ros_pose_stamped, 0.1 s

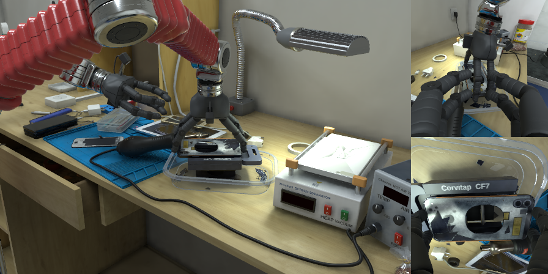R 502 -428 77, 13 11 -99, -67 75 -1, 126, tips 18 -85 140, 18 85 140, -18 85 140, -18 -85 140. L 439 -323 171, 39 -86 -31, -90 -43 5, 24, tips 18 20 147, 18 -20 147, -18 -20 147, -18 20 146. Camera -222 -1031 472, 71 60 -37, 65 -76 1
right_pose: {position: {x: 0.5018, y: -0.4276, z: 0.0767}, orientation: {x: -0.355, y: 0.931, z: 0.027, w: 0.080}}
right_gripper: {position: 0.1261}
right_thumb: {thumb_x: 0.0184, thumb_y: -0.0845, thumb_z: 0.1400}
right_index: {index_x: 0.0184, index_y: 0.0847, index_z: 0.1396}
right_middle: {middle_x: -0.0184, middle_y: 0.0847, middle_z: 0.1395}
right_ring: {ring_x: -0.0184, ring_y: -0.0845, ring_z: 0.1397}
left_pose: {position: {x: 0.4390, y: -0.3228, z: 0.1714}, orientation: {x: 0.692, y: -0.422, z: 0.485, w: 0.329}}
left_gripper: {position: 0.0238}
left_thumb: {thumb_x: 0.0184, thumb_y: 0.0198, thumb_z: 0.1468}
left_index: {index_x: 0.0184, index_y: -0.0199, index_z: 0.1466}
left_middle: {middle_x: -0.0184, middle_y: -0.0199, middle_z: 0.1466}
left_ring: {ring_x: -0.0184, ring_y: 0.0197, ring_z: 0.1464}

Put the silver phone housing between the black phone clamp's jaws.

right_pose: {position: {x: 0.5004, y: -0.4291, z: 0.0733}, orientation: {x: -0.355, y: 0.931, z: 0.027, w: 0.080}}
right_thumb: {thumb_x: 0.0184, thumb_y: -0.0736, thumb_z: 0.1445}
right_index: {index_x: 0.0184, index_y: 0.0670, index_z: 0.1465}
right_middle: {middle_x: -0.0184, middle_y: 0.0670, middle_z: 0.1464}
right_ring: {ring_x: -0.0184, ring_y: -0.0667, ring_z: 0.1469}
left_pose: {position: {x: 0.4388, y: -0.3228, z: 0.1715}, orientation: {x: 0.692, y: -0.422, z: 0.485, w: 0.329}}
left_gripper: {position: 0.0241}
left_thumb: {thumb_x: 0.0184, thumb_y: 0.0201, thumb_z: 0.1468}
left_index: {index_x: 0.0184, index_y: -0.0205, index_z: 0.1464}
left_middle: {middle_x: -0.0184, middle_y: -0.0205, middle_z: 0.1464}
left_ring: {ring_x: -0.0184, ring_y: 0.0195, ring_z: 0.1464}
